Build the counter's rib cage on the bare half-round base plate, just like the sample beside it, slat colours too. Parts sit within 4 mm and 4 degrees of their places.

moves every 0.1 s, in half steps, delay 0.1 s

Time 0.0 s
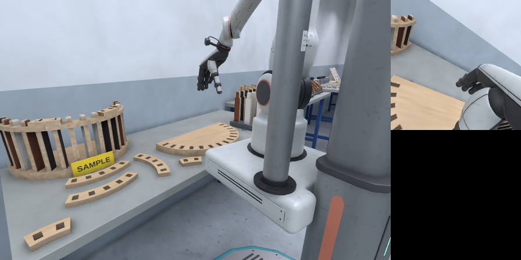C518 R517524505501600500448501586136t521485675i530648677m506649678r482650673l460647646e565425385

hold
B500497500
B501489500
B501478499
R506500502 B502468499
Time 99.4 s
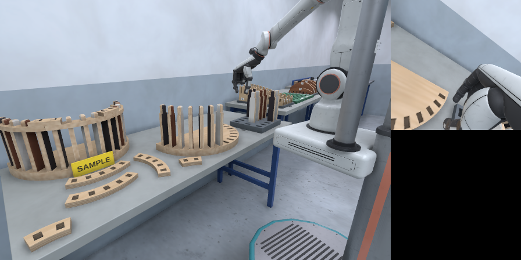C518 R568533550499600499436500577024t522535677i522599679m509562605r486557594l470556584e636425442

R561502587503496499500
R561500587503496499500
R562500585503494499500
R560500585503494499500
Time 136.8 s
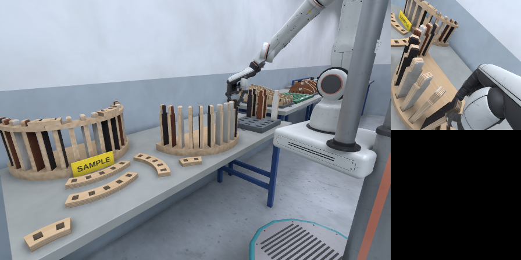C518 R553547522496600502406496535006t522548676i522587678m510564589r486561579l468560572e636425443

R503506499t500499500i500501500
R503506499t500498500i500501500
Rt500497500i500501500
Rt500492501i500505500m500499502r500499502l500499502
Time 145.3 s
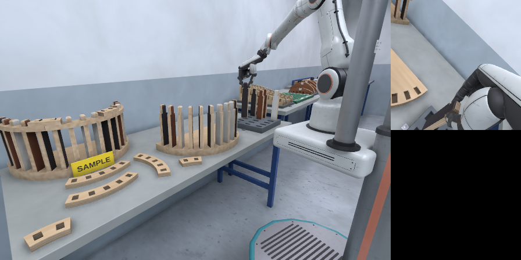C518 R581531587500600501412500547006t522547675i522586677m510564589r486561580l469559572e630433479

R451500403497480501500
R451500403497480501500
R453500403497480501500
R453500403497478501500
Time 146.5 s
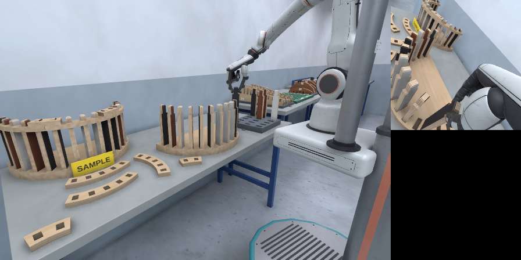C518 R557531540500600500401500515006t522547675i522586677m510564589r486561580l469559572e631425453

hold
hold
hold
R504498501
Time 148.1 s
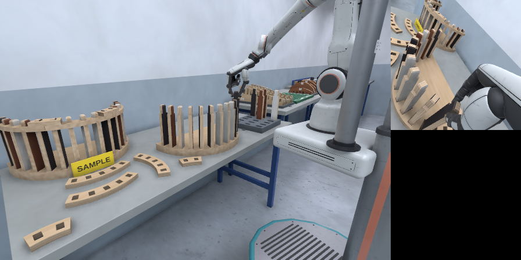C518 R557537534499600500401499516006t522547675i522586677m510564589r486561580l469559572e632425450

R503514499499500502500
R503514499
R502514501
R500516500
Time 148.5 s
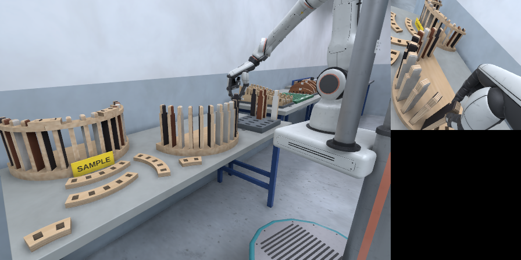C518 R557540534498600500401498516006t522547675i522586677m510564589r486561580l469559572e631425452

R500516500
R503508499
R503502499
hold
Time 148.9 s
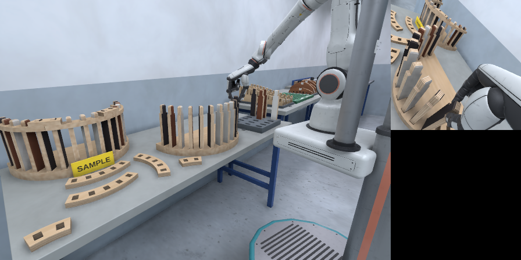C518 R557543534498600500401498516006t522547675i522586677m510564589r486561580l469559572e631426453

hold
R503506499
R503516499t501518495i503482494
R500518500t500506498i501494498
R500512500t500499500i500501500
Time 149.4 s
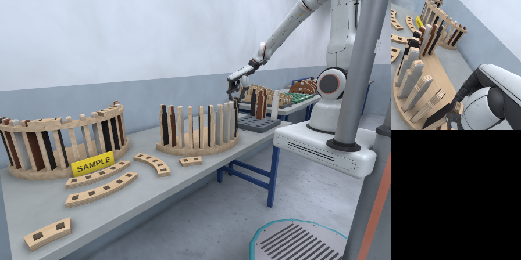C518 R557545534498600500401498516007t522547676i522586677m510564589r486561580l469559572e630426454

R503504499t500499500i500501500
R503502499t500498500i500501500
Rt500498500i500502500
Rt501493500i500506500m500499502r500499502l500499502
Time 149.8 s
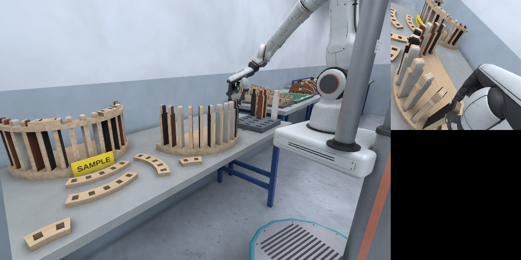C518 R557547534498600500401498516010t521545676i522588677m510564589r486561580l469559572e630426455

Rt500492500i499509500m500500503r500500505l501497504
Rt500493501i499508501m500498510r500499506l501498507
Ri500504501m499500508r500499504l501499505
Rt500498501m499499505r500496506l500499503
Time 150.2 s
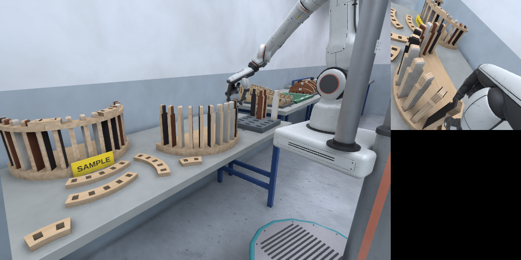C518 R557547534498600500401498516022t521537676i521597677m510563593r486560584l469556577e630426456

R503496499m500500503r500497505l500500502
R503484499m500500503r500498505l500500502
R501466498m500500503r500500503l501500502
R503444499m500500503r500500503l501500502
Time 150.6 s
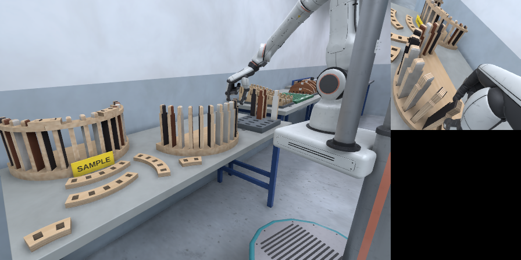C518 R557546534498600500401498516024t521535677i522599678m509562600r486557591l469556580e630426455

R506434502m500500503l501500502
R515446516500504500500m500500503l500500503
R526468533500508500500i499500500m500500503
R542484554500512500500
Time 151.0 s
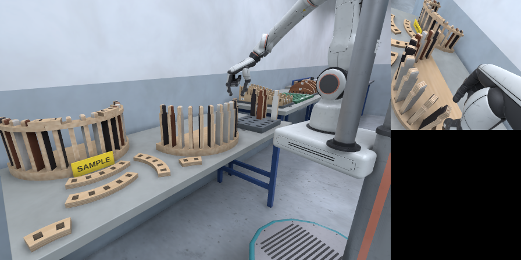C518 R558534535498600500402498517024t521535677i522598678m509562603r486557594l470556583e633425449

R555498570499516497500l501500500
R561502581499518497500
R565504584501518498500
R567502583503520499500
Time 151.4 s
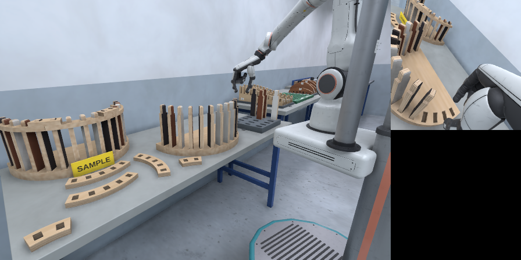C518 R569532550498600500404498528024t521535677i521599678m509562605r486557594l470556584e632426455

R565502582501520498500
R565500582501520498500
R565502584503518499500
R565502582503518499500
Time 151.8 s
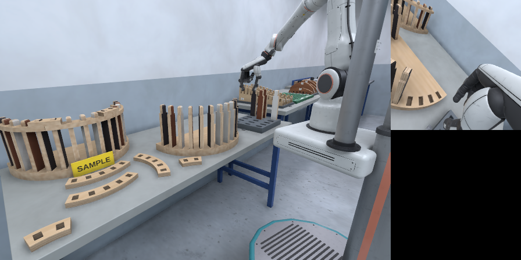C518 R583533568498600499409499542024t521535677i521599678m509562605r486557594l470556584e632428465

R567502583501520498500
R566500585501520496500
R566502585503520497500
R565502584503520499500
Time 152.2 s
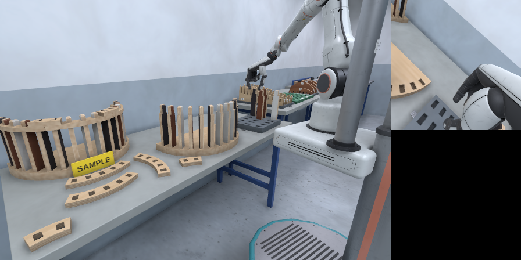C518 R598533587499600499416500555024t521535677i521599678m509562605r486557594l470556584e634431477

R565500582503520499500
R558500573503518499500
R549500563503514499500
R534500547503510497500
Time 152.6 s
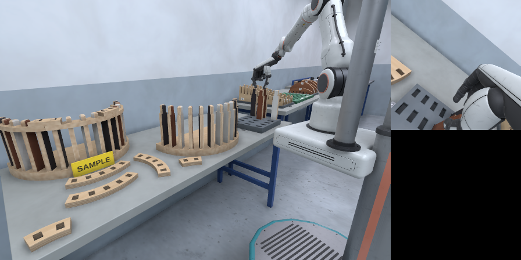C518 R612534605499600499425500566024t521535677i521599678m509562605r486557594l470556584e637437488

R523500530503508497500
R510498512
hold
hold
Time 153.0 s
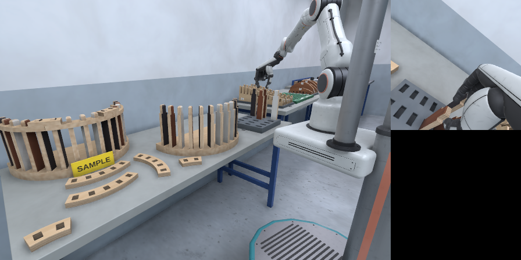C518 R618535612500600499429500571024t521535677i521599678m509562605r486557594l470556584e639440493

hold
hold
hold
R500496496
hold
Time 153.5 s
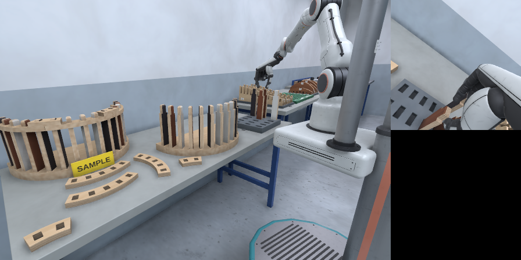C518 R617535613500600500429500571024t521535677i521599678m509562605r486557594l470556584e639440493

hold
R499498497
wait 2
R500512500t500503499i500497499
R499526502t501510498i501491498m500500498r500501498l500500498
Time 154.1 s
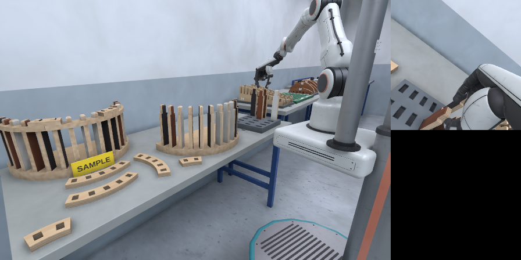C518 R617535612500600500429500571024t521535677i521599678m509562605r486557594l470556584e638440493

R498540499t500503500i500498500m499500500r500501500l500499500
R499542497t501507499i501493499m500500498r500501498l500500498
R501538498t499497501i499502501m500500502r500500501l500500501
R501526498t500504501i500496501
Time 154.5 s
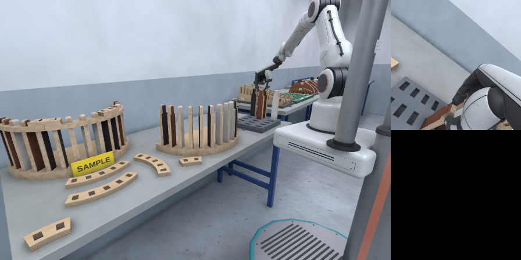C518 R617543613500600500429500570016t522541676i522594678m509561604r486558593l470555584e639442495

R501514496t499501501i500492501
Rt500504500i500495500
Rt500505500i500494500
Rt501512497i501490497m500500498r500500498l501500499
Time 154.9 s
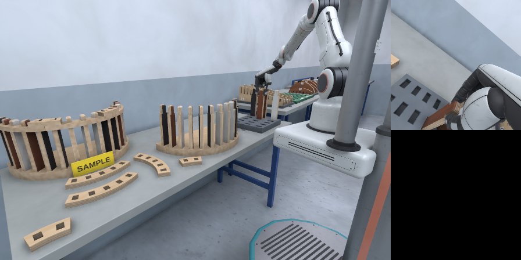C518 R617547613500600500429500570010t521543677i522587678m509561606r486557594l469556584e639443496

Rt502521494i503479493m500499495r500500496l501501496
Rt502524491i504475490r500500496
Rt502520493i504480492m500500495r500500496l501501496
Rt501518494i503482494m500500495r500500496l501501497
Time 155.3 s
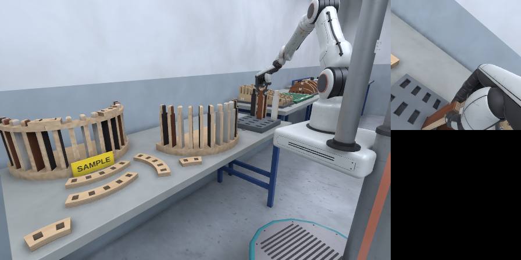C518 R617547613500600500429500570005t522546676i522585678m509561602r486557590l470556581e639443496

R501494498t501520494i503482494r500500496l501501497
R501480498t502524493i503478492m500500496r500501496l500501497
R500464496i504477491m500500496r499501496l500501497
R500442494t503523493i504478492m500500496r499501496l500501497
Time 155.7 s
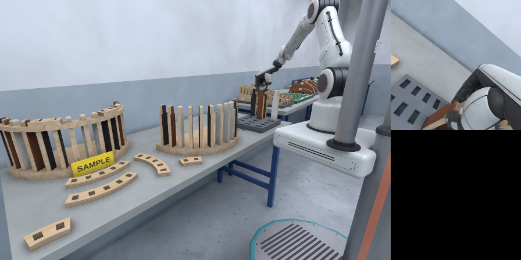C518 R617545613500600500429500570006t521546676i522586678m509561597r486558585l470558577e639442496

R496430492t502521493i503479492m500500496r499501496l500501497
R487436482500494500500t502520493i503480493m500501496l500501497
R473458469500488500500t502519494i503481494r500502498
R456482453500482500500i503482494m500502498
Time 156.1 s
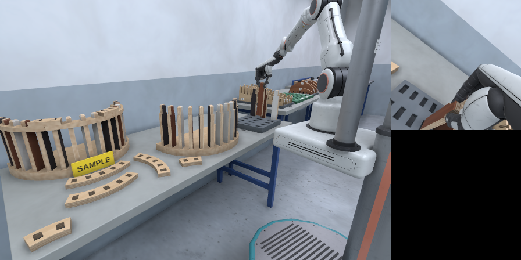C518 R616532611500600501428500569006t521546676i522586678m510562592r486559581l469559573e638439491

R442494440499476502500m500502498r500502499
R432500430497474501500t502518494
R426500423498472499500
R424500422500470500500t502518495
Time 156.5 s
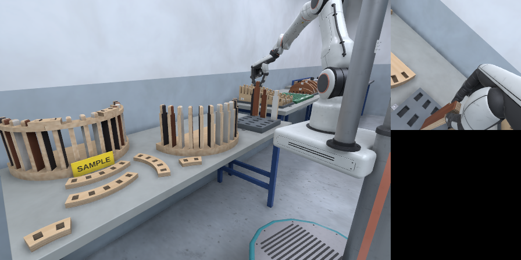C518 R604530599500600501417500557007t521546676i522586678m510564589r486561580l469559572e635435484

R426500425499468502500
R424500422497468501500
R426500423497470501500
R426500423497470501500
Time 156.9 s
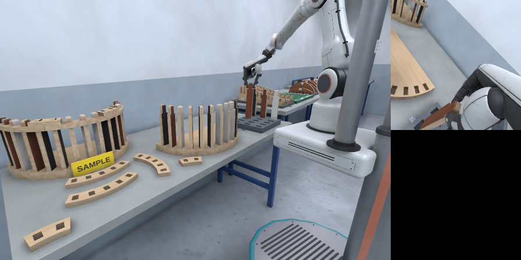C518 R587531583500600501407500536007t521546676i522586678m510564589r486561580l469559572e632432477

R426500423497470501500
R424500422499470502500
R428500426499470502500
R435500433497474501500t502517495i503483494
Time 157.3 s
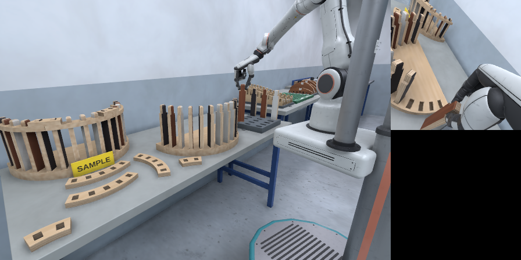C518 R571531566501600501401500514007t521546676i522586678m510564589r486561580l469559572e628430471

R448500446497478501500
R462500460497484501500
R478500474497490501500
R490498486t502519494i502482494
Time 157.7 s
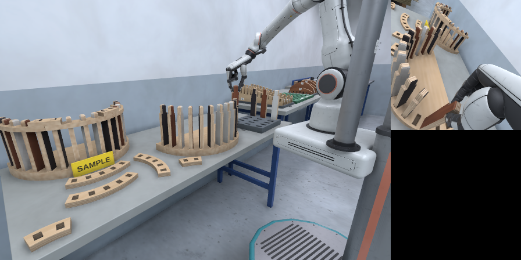C518 R559531554501600501400501497007t521546676i523586678m510564589r486561580l469559572e626429469

hold
R503498499499500502500
hold
hold
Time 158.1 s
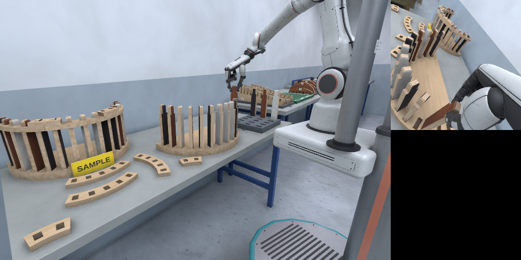C518 R557531552500600500400500495007t521546676i522586678m510564589r486561580l469559572e626429469

hold
hold
hold
R502498501
hold
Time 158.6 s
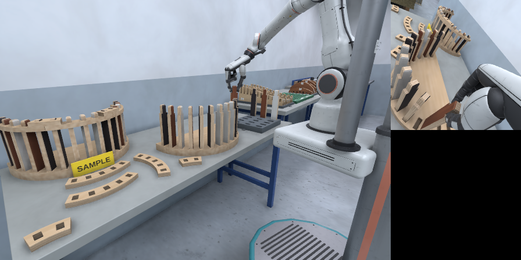C518 R557532552500600500400500495007t521546676i522586678m510564589r486561580l469559572e626429469

R503498499
hold
hold
R503500493
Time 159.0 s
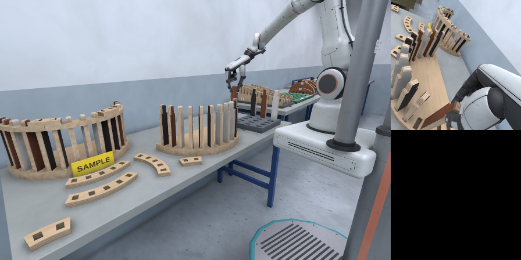C518 R557532553500600500400500495007t521546676i522586678m510564589r486561580l469559572e626429469

R503504486
R503508482
R501510479501500503500
R501514481
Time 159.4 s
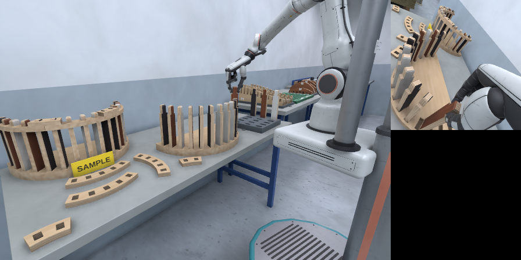C518 R558533550500600500400500495007t521546676i522586678m510564589r486561580l469559572e626429467

R502516484
R502516488
R504514491
R501514496
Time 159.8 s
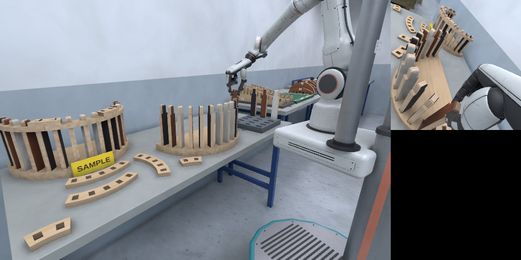C518 R557537547499600500400499495007t521546676i522586678m510564589r486561580l469559572e626428466

R501512498
R503514499
R503514499
R503516499
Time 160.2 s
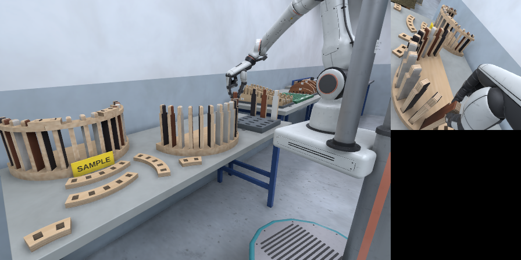C518 R557540546499600500400499494007t521546676i522586678m510564589r486561580l469559572e626429467

R503516499
hold
R500500500
hold
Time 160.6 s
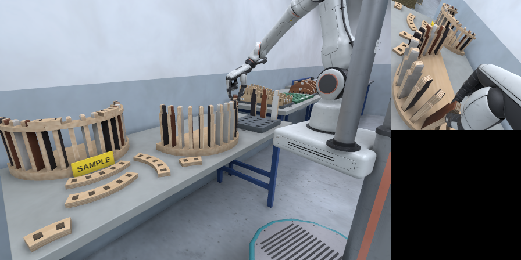C518 R558544546499600500400499494007t521546676i522586678m510564589r486561580l469559572e625429468

hold
R503508499
R503516499t502514496i502486496
R503518499t501505499i501495499
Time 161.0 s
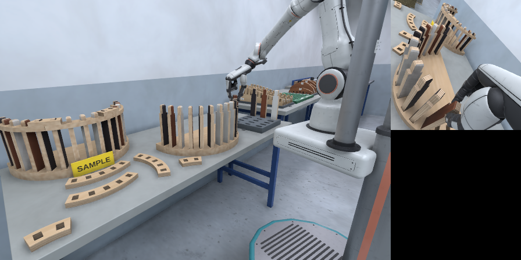C518 R558545547499600500400499494007t521546676i522586678m510564589r486561580l469559572e625429469

R501512498t500499500i500501500
Rt500499500i500501500
R503502499t500498500i500501500
Rt500498500i500502500
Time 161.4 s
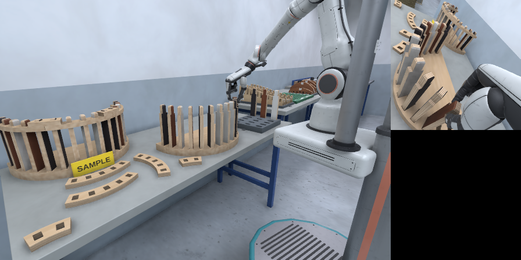C518 R557547546499600500400499494010t521545677i522588678m510564589r486561580l469559572e625430470

Rt500494500i499505500m500499502r500499502l500499502
Rt500491500i499510500m500500503r500496505
Rm499498510r500497508l501497507
Rm499499506r500499506l501498504
